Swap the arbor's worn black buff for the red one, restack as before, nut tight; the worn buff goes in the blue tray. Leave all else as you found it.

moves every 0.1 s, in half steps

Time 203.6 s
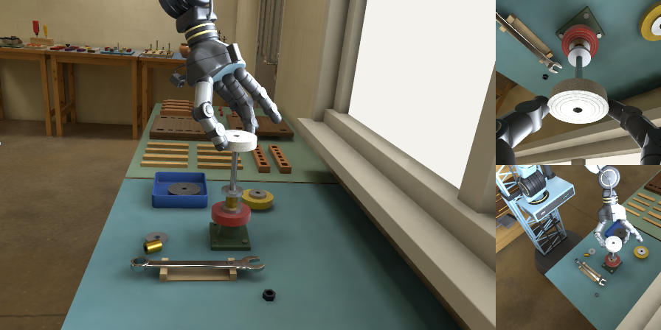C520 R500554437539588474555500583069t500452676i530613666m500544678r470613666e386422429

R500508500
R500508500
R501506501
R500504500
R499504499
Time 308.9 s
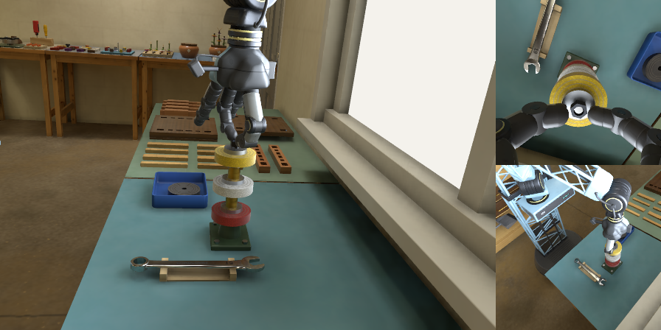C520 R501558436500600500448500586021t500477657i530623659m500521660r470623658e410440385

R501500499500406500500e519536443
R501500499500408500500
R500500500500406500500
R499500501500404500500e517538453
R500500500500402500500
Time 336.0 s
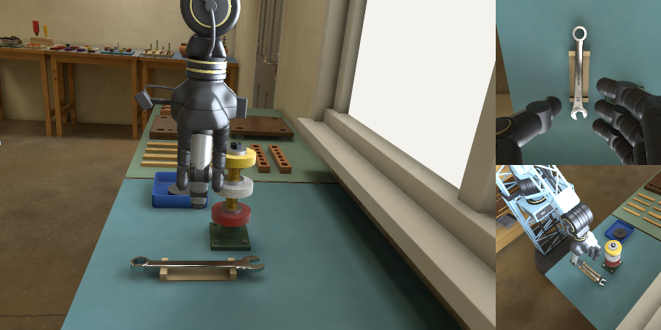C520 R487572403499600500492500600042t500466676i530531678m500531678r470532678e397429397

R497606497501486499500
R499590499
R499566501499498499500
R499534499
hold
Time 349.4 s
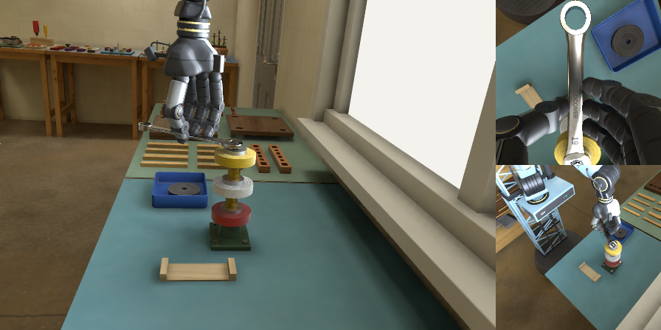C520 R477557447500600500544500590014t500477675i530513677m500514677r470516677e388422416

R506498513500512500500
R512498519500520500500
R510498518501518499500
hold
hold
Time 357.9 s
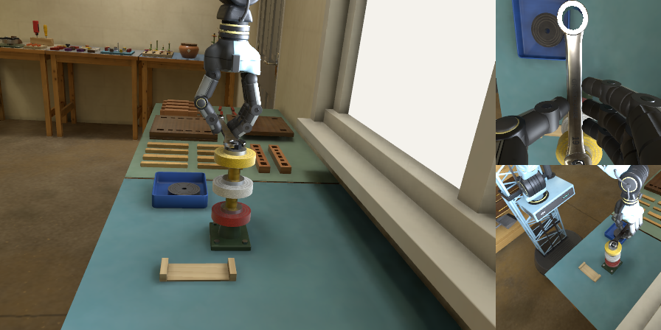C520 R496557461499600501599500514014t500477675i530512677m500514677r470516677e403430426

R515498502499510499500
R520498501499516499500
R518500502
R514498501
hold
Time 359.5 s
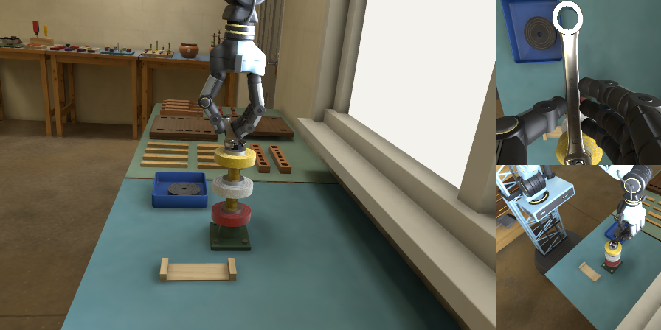C520 R498557462499600500600501506014t500474676i530509675m500512676r470515677e405431428

R489498499500482497500i500495498
R487498509t500524490i500492497
R486498523500494500500i500489496m500489496r500489496
R482498537t500511495i500496499r500494498e497498505
R479490543t500510496i500498500m500492498e494498508
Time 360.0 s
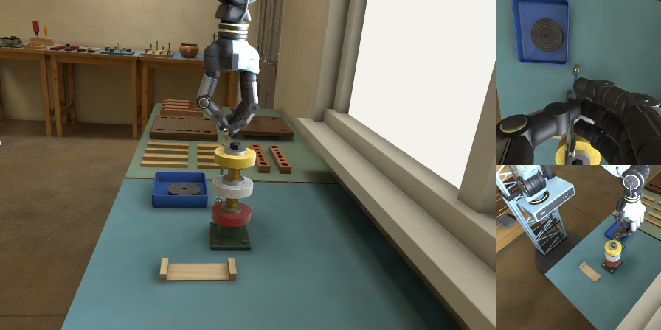C520 R495557466500600500599500515000t500492670i530502673m500510675r470505673e402429428

R482484534t500491506i500508506m500503503r500507505
R492486518t500493506i500505505m500500503r500505505
Rt500495505i500503504m500499502r500503504
Rt500500502m500496500r500498501
Rt500503501m500495500
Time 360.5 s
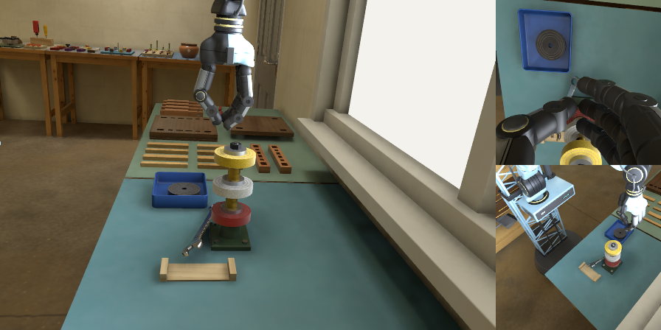C520 R493555470500600500599500515000t500486676i530507678m500510678r470508678e401429429

Rt500505500
Rt500507497i500496498m500496498r500496498
Rt500516492i500492496m500491495r500492496
Rt500512494i500497499m500493497r500497499
Rt500491505i500523507m500513505r500525508
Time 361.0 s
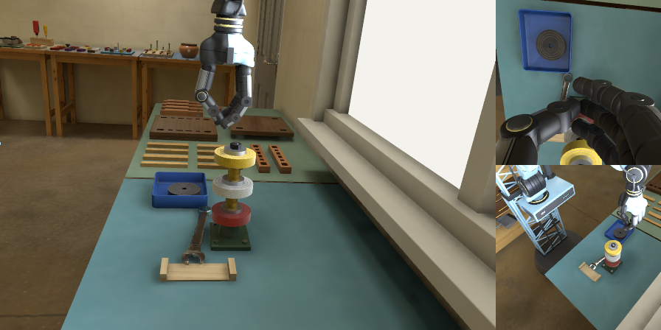C520 R493554470500600500599500515000t500492674i530501676m500510678r470501675e401429429

Rt500455511i500568509m500534508r500573508
Rt500432507i500608488m500562504r500608487
Rt500434500i500600473m500568496r500598472
Rt500449492m500548493
Rt500470491i500525483m500527492
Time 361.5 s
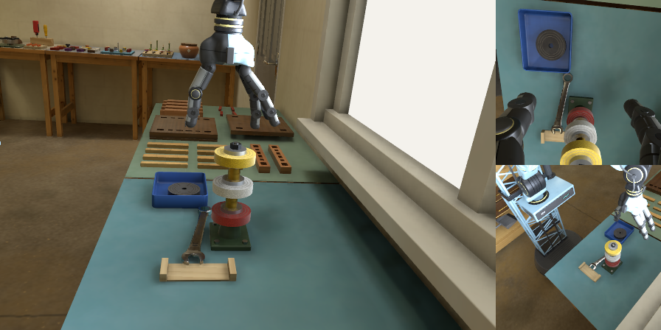C520 R493554470500600500599500515132t500424682i530616664m500580682r470617663e401429429

Rt500483494i500508493m500511496
hold
R497492497500508500500
R493474493500526500500t500498499
R487466488500552500500
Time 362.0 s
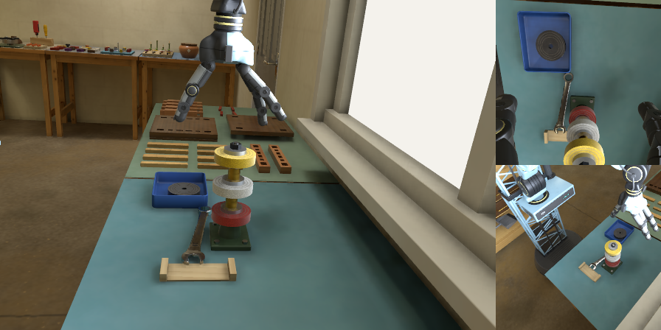C520 R492553469500600500600500507152t500408676i530624657m500590678r470624657e399428429

R480476480500578500500
R476494476500592500500
R476502476499596501500
R476502476499594501500
R474502477499594501500
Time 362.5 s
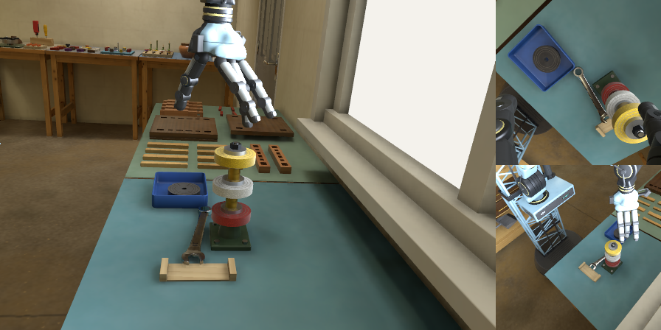C520 R487550464500600500577500437152t500408676i530624657m500590678r470624657e391424431

R476500476499594499500
R474502477500594500500
R477502477500594500500
R476504476499594501500
R476506476499594501500
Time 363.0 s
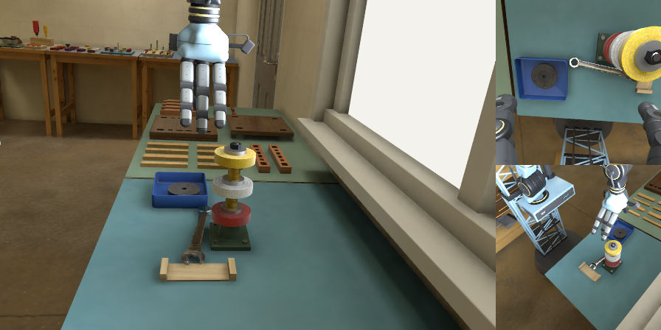C520 R481551458500600500505500400152t500408676i530624657m500590678r470624657e385422433

R474514477499594501500
R476524476500594500500
R476546476500596500500
R476568476499596501500
R479592479499584501500
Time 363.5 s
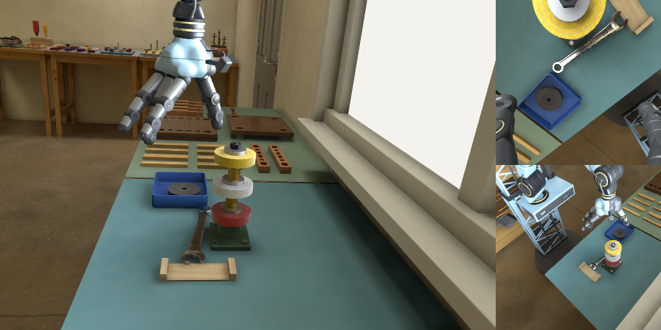C520 R474559452500600501429500430152t500408676i530624657m500590678r470624657e383422435

R483608483497568500500e547522522
R487616488499546499500
R491616492500530500500e568536534
R496602496500516500500e561536542
R499582499500508500500e550534544
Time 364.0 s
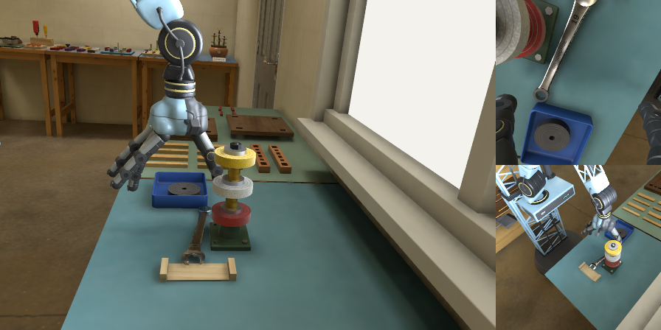C520 R472587450499600500407499463152t500408676i530624657m500590678r470624657e398429443

R499548499e528522528
hold
R499500499
hold
hold
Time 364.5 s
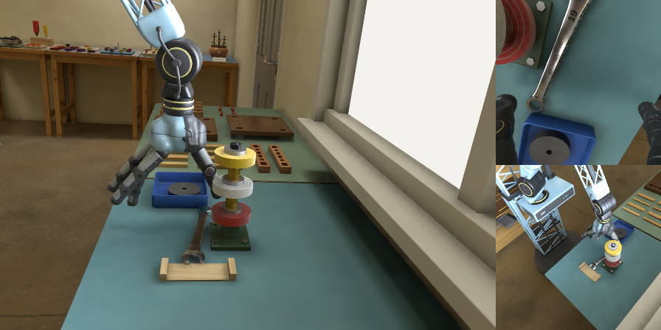C520 R471593449500600500407500464152t500408676i530624657m500590678r470624657e402432447

R500522500
R500544500
R500556500
R500546500
R497534500
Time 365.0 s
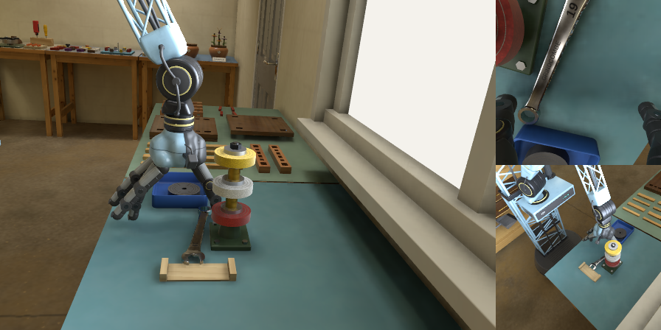C520 R471603449500600500407500464152t500408676i530624657m500590678r470624657e408437449

R497524500
R489514499501498499500
R479504495501494499500
R469500490500492500500
R467500487499490501500
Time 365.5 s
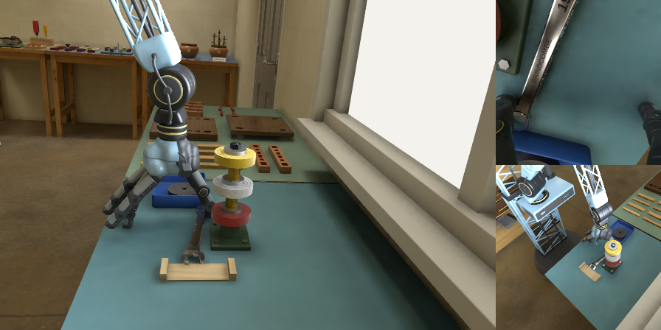C520 R469606449500600500408500461152t500407676i530624657m500590678r470624657e409437448

R465500485500488500500
R463500482500488500500
R466500480500488500500
R466500480499488501500t500501500
R469500477500488500500
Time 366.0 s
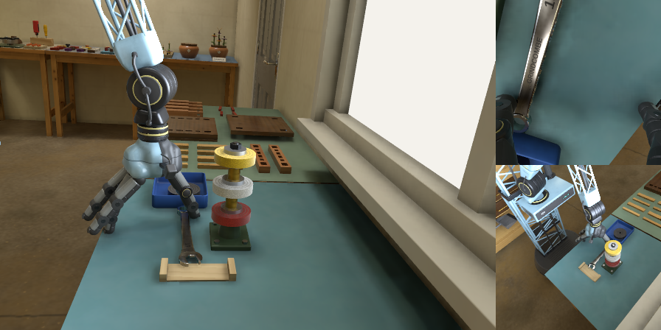C520 R459606444500600500413500451152t500407676i530624657m500590678r470624657e406434444

R470500476500488500500
R470500476500488500500
R472500474499488501500
R472500472499488501500t500501501
R475500469501486501500
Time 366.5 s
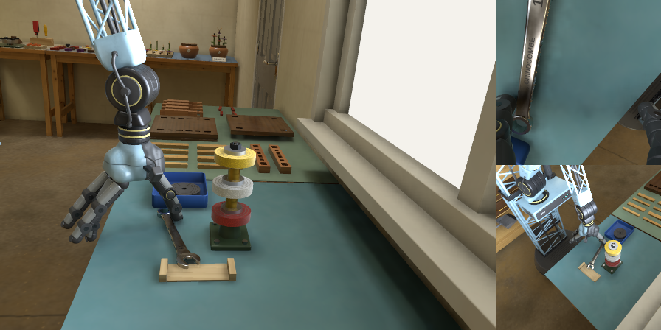C520 R452606438500600500419500442152t500407675i530624657m500590678r470624657e404432439

R475500469501486501500
R478500469500488500500t500502501
R479500470500488500500
R480500469500488500500
R485498468499490501500
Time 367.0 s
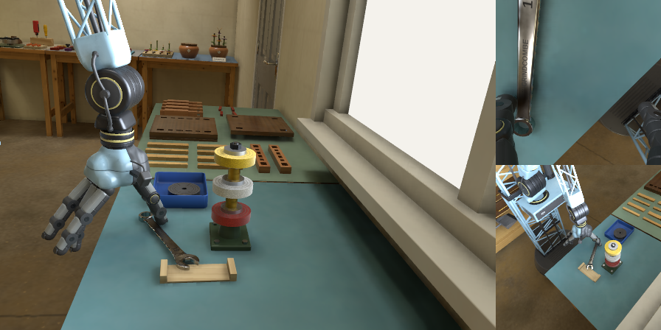C520 R446606430501600501426501433152t500407676i530624657m500590678r470624657e402430432

R487496474499492501500
R495482486500494500500e483488483
R500466494e467480490
R503452500e453476496
R501452504t500499500e451478499
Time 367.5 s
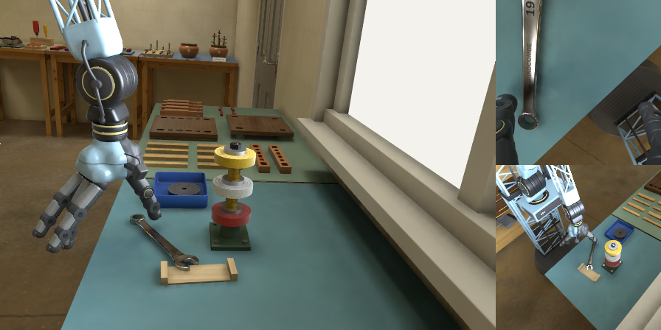C520 R445600427501600500429501430152t500408676i530624657m500590678r470624657e396426429

R501468501
hold
R500500500
hold
hold
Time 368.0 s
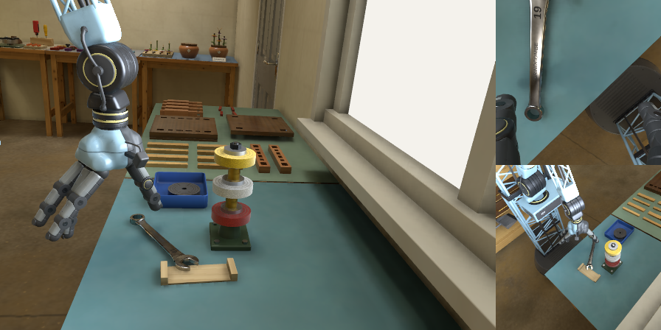C520 R445596427500600500429500430152t500407676i530624657m500590678r470624657e392424429

R518500500499502501500t500504500m500496500
R536500498499506501500t500508500m500493500
R547502498500506500500t500510499m500490500
R547502498500506500500t500510499m500490500
R548502497500506500500t500509499m500490500
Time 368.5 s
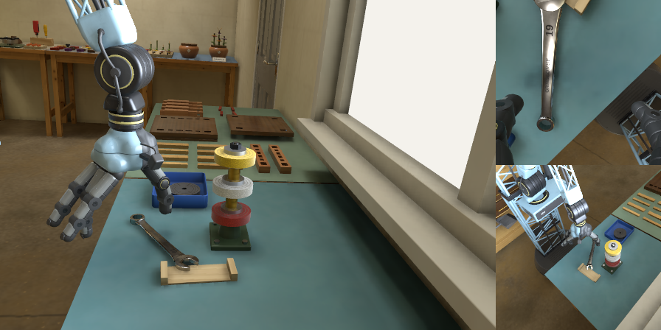C520 R453596426500600500426500432139t500417676i530624657m500580678r470624657e396427430

R550500499500508500500t500508500m500489500
R548500497500508500500t500507500m500489500
R548502497500506500500t500506500m500489500
R547502498500506500500t500507500m500489500
R541502498t500507500m500489500
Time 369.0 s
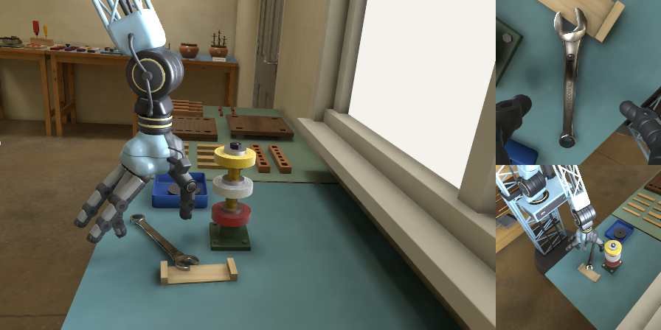C520 R465597426499600500422499437113t500428676i530624657m500564678r470624657e403430431

R526500499500504497500t500508500m500489500
Rt500508500m500489500
Rt500509499m500488498
Rt500509499m500488493
Rt500509499m500488488
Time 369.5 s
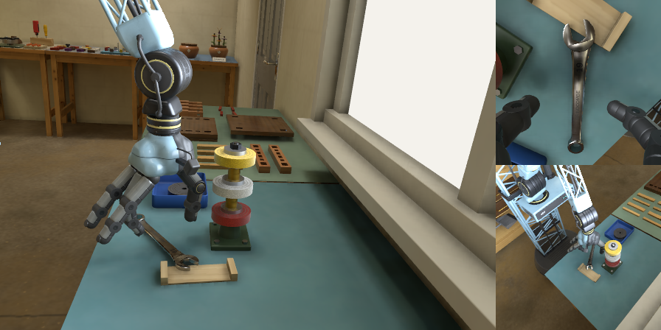C520 R468597426500600500421500438084t500439676i530624657m500546676r470624657e405431432

Rt500509500m500489485
Rt500510500m500490488
Rt500510498m500491493
Rt500511492m500497497
Rt500511487m500497499
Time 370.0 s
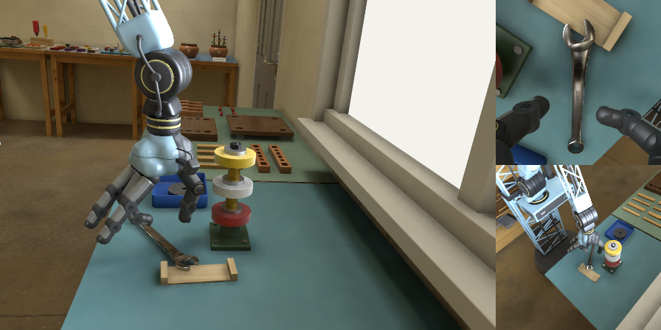C520 R468597426500600500421500438055t500452674i530624657m500531660r470624657e405431432

Rt500511484m500498500
Rt500510488
Rt500508495m500499500
Rt500500504i500498502m500493498r500498503
Rt500495504i500501500m500499500r500501500
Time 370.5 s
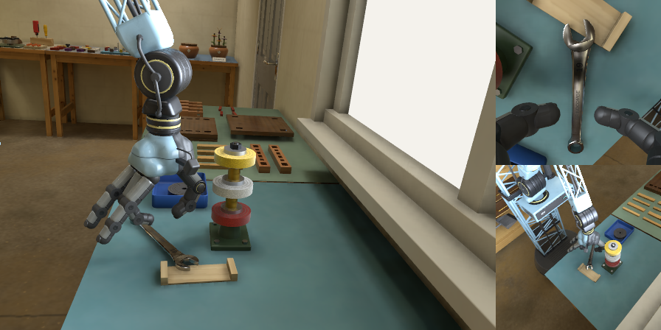C520 R468597426500600500421500438038t500467659i530624657m500528660r470624657e405431432

Rt500498499m500501500
Rt500503497m500503501r500501499
R500508500500498500500
R503530497
R504548496500498500500t500503499i500501499
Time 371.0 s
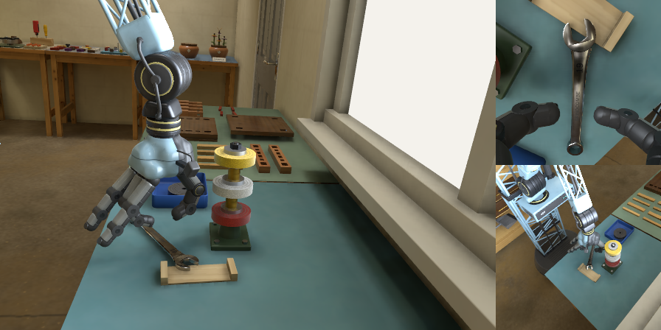C520 R468599426500600500422500438038t500467658i530624658m500528660r470625657e407432432

R504552499
R500542500e534522493
R499530501i500502498
R499520499500500500500t500501500
R500510500
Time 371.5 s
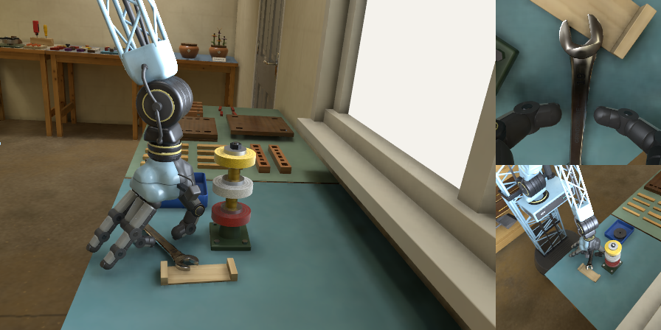C520 R469609425500600500422500437037t500469658i530623659m500528660r470625657e415438431

hold
R500500500
hold
Rt500501500i500502498m500499500
Rt500505500m500496500
Rm500495500
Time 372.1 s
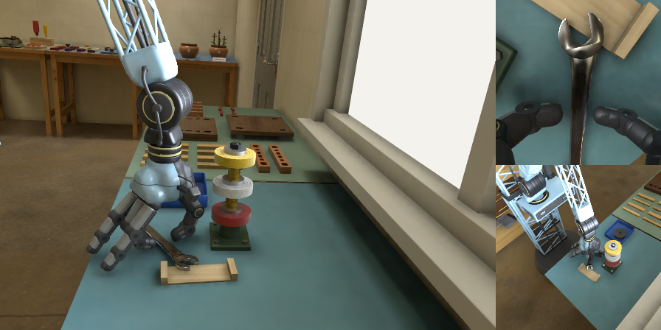C520 R469609425500600500422500437032t500471658i530622659m500526660r470625657e415438431

Rm500495500
Rt500503500m500495500
Rt500503500m500495500
Rt500503500m500495500
Rt500504499m500495500
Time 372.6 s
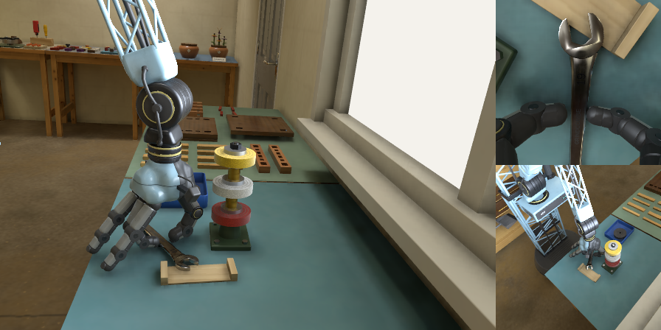C520 R469609425500600500422500437021t500475658i530622660m500519660r470625657e415438431

Rt500504499m500495500
Rt500504500m500499500
Rt500504500m500501500
Rt500504500
Rt500504500
Rt500500499m500499499
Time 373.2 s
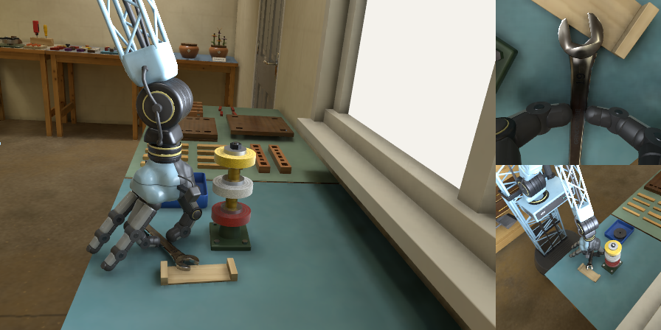C520 R469609425500600500422500437014t500481658i530622660m500518660r470625657e415438431

Rt500501498i500501499m500494498r500497503
Ri500499500r500495505
Rt500502499r500494505
Rt500503499i500499500m500495498
Rt500504498m500494497
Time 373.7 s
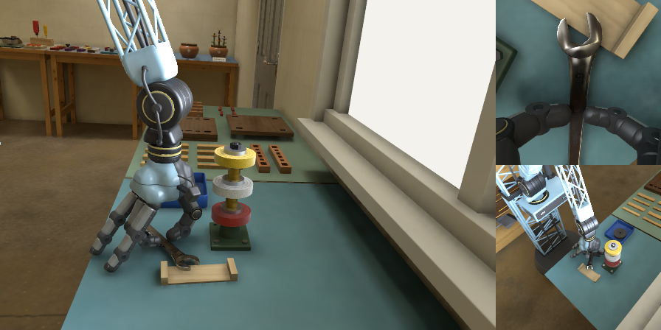C520 R469609425500600500422500437013t500480658i530615665m500516660r470618662e415438431

R500498500t500505498i500503498m500493497r500496503
R500496500i500503497m500492497r500495504
R500494500t500506497m500492496r500494504
R500492500t500507497i500502498m500490496r500495503
R500488500i500503498m500489494r500496502
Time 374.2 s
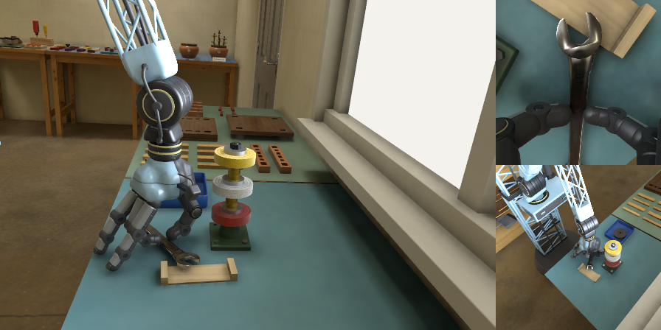C520 R469608425500600500422500437013t500480658i530613667m500516660r470612666e414437431

R500484500t500508496i500503497r500498502
R500480500t500509495m500487493r500498502
R500476500
R500472500t500510495i500502498m500486492r500497502
R500472500
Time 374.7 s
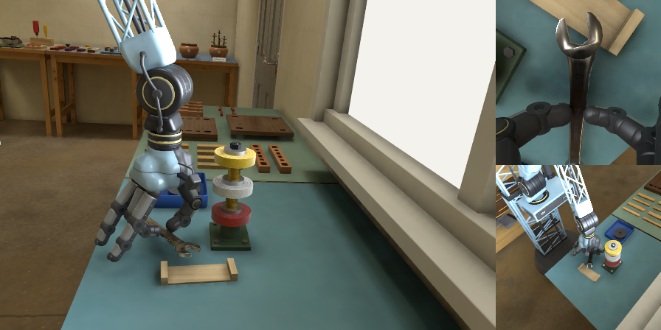C520 R469603425500600500422500437012t500481659i530610669m500516660r470609669e410435431

R501472499t500511494i500504497m500484491r500498501
R501476499i500504497r500497501
R500484500t500511493m500483490r500497502
Rt500512493i500503498m500482490r500496502
R500498500
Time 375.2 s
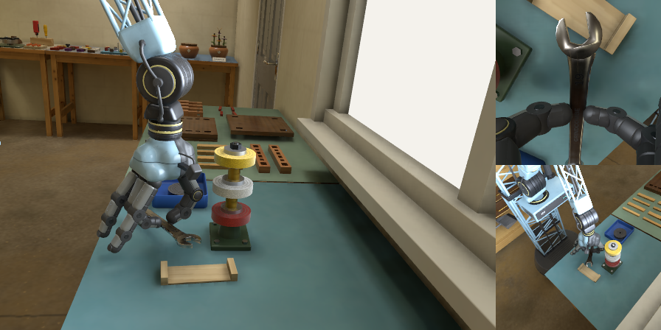C520 R469599425500600500422500437012t500481659i530610669m500516660r470604671e407432431

Rt500513492i500502498m500481489r500496502
hold
R500490500m500479488r500497502
R500470500t500514491i500495503m500479487
R500446500t500515491i500492505m500478487r500497502
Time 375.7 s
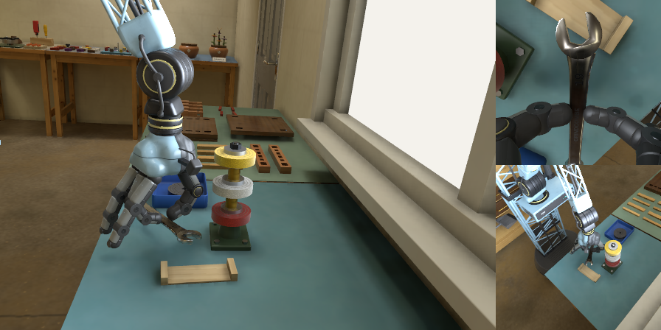C520 R469595425500600500422500437012t500481659i530609669m500516661r470600674e405431431

R500430500500498500500
R503422497500496500500t500516490i500494504m500477485r500497501
R504420496501496501500i500495502m500476485
R504420496501494501500
R506422495501494501500i500498501r500498501
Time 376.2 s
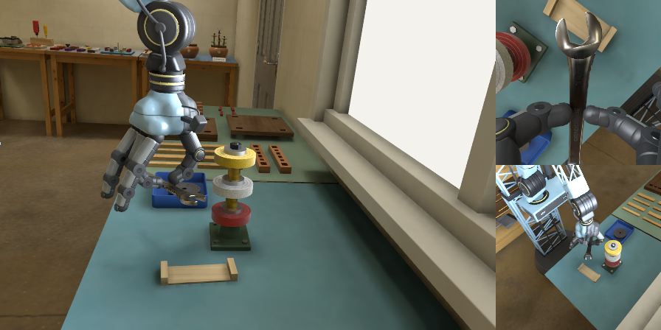C520 R470576425500600500425500434012t500481659i530600674m500516661r470597675e391424429

R507422493500490500500i500495502r500498501
R510422491500488500500
R512424489500484503500
R515424487500480503500
R521428481503474503500
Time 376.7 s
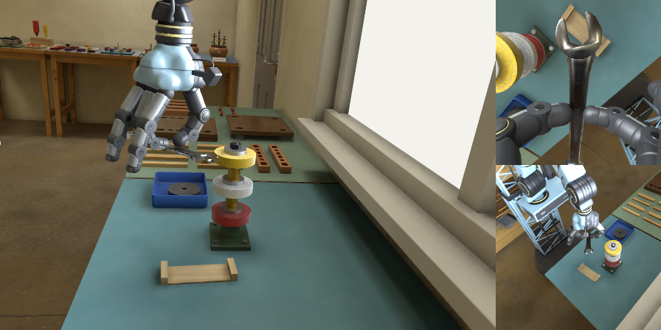C520 R473556422499600500434500425012t500481659i530595676m500516661r470595676e380420426

R526432475503466503500
R531446469503460503500
R534462467503454503500
R536482465503452503500
R537500464501450504500
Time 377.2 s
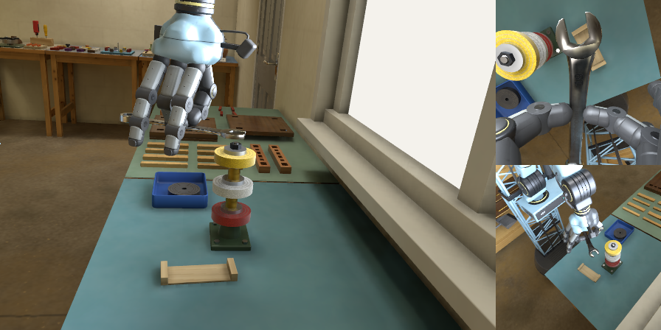C520 R480546414496600502467500406012t500481659i530595676m500516661r470595676e382420423

R536520465501450504500e551518482
R534538467501452504500
R531552469500456503500
R526564475500464503500
R521570481500472500500
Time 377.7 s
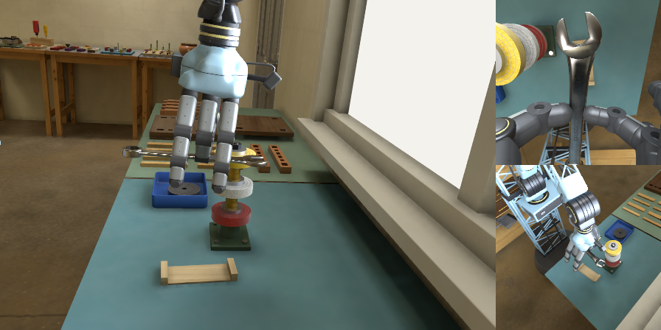C520 R488556407492600500502500400012t500481659i530595676m500516661r470595676e396426419

R515574484500480500500
R512576489500484500500
R509576492500488500500
R506576492500490500500
R503576495500494500500
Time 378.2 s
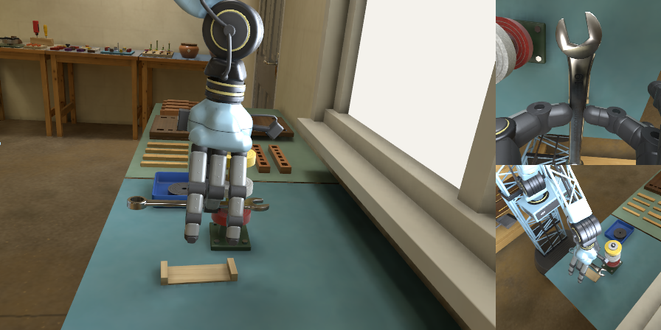C520 R491578404491600499517500401012t500481659i530595676m500516661r470595676e409433418

R503576497500494500500
R501576499
R500572497
R499562499
R500544500
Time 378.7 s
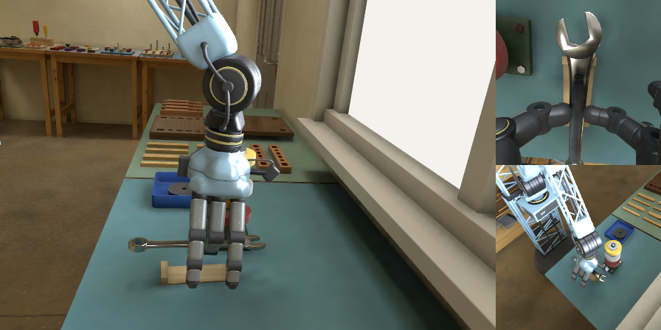C520 R491596403491600498519500402012t500481659i530595676m500516661r470595676e420441417

R500522500
hold
hold
R500512500499498499500
R500526500
R500532500
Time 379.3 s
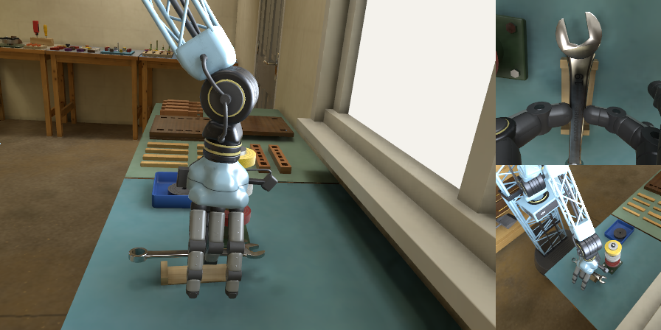C520 R491600403492600498520499402012t500481659i530595676m500516661r470595676e423444417

R501526499
R500518500501500499500
R500514500
R500512500
R500512500
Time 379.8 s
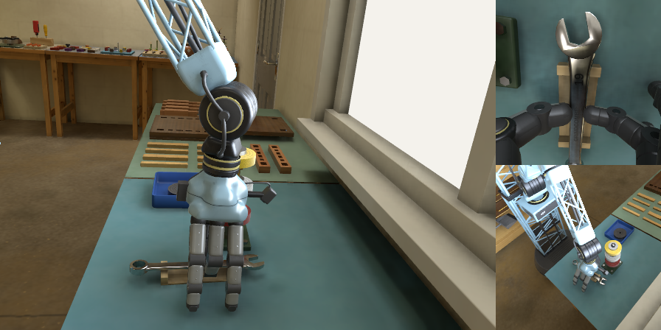C520 R492605403492600498520500402012t500481659i530595676m500516661r470595676e426446417

hold
hold
R500506500t500512492m500482490
Rt500504497m500493497
Rt500499500m500500501
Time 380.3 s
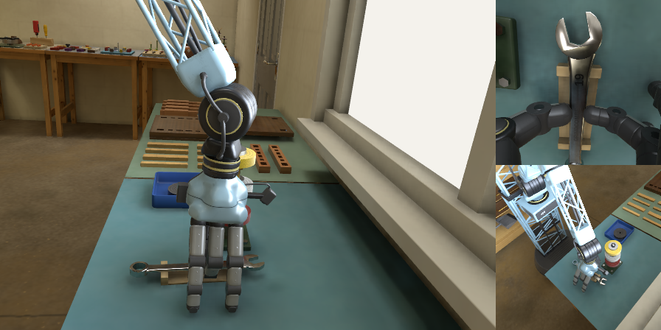C520 R492606403492600498520500402012t500481659i530595676m500516661r470595676e426446416

Rm500501500
Rt500499500
Rt500498500m500502500
Rt500496500m500504500
Rt500492500i500509496m500508500r500510495
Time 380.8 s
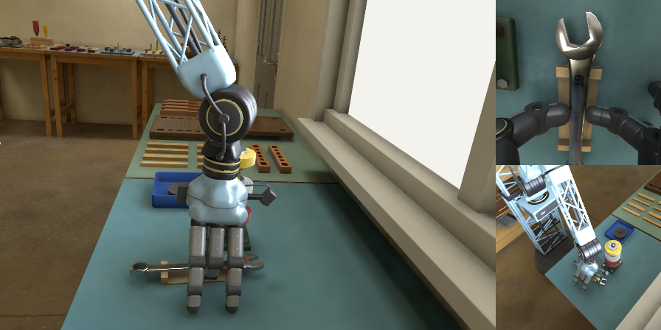C520 R492606403492600498520500402018t500478658i530595676m500519660r470595676e427447417

Rt500491500i500513493m500510500r500519490
Rt500490501i500526484m500510500r500520488
Rt500493500r500515490
Ri500515489m500504500
Rt500498499i500506495r500506495
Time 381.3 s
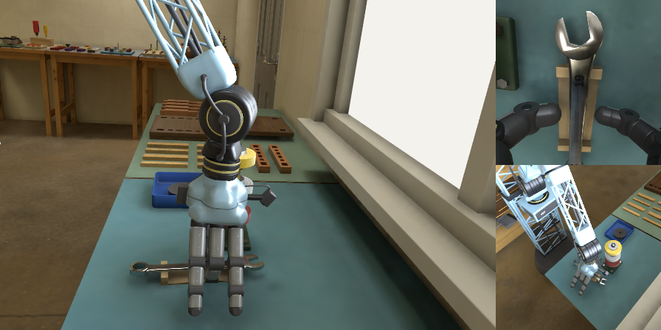C520 R492606403492600498520500402039t500468658i530621660m500530661r470616665e427447417

Ri500504496r500505496
Ri500502498r500505496
Ri500502498r500505496
R500498500i500504496r500505496
R500486500i500504496r500505496
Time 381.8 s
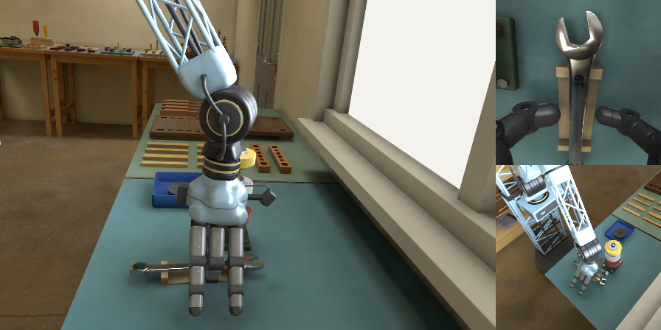C520 R492606403492600498520500402040t500467658i530622660m500530661r470621660e427447417

R500472500
R500456500i500504496
R499444499i500503497e466472495
R497430494
R492418485500500497500
